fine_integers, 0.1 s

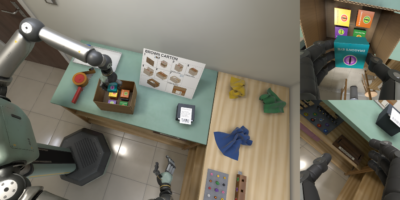R 657 -428 89, 38 74 -56, 88 -10 46, 70, tips 0 -45 145, 23 43 147, 0 43 146, -23 43 147. L 584 107 253, -7 -9 -99, 85 -53 -1, 52, tips 0 36 145, 23 -34 146, 0 -34 146, -23 -34 146. Base. Camera 583 -397 1224, 16 31 -94, 88 -47 0
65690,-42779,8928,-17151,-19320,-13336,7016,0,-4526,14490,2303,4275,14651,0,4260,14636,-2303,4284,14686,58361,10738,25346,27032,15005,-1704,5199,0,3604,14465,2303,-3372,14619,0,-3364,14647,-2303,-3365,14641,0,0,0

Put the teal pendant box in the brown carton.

65704,-42792,8920,-17153,-19323,-13332,7054,0,-4502,14490,2303,4226,14649,0,4291,14638,-2303,4316,14687,58534,6591,21077,27482,14013,-1766,3712,0,2552,14284,2303,-2916,14540,0,-2799,14564,-2303,-2800,14557,-2,1,1
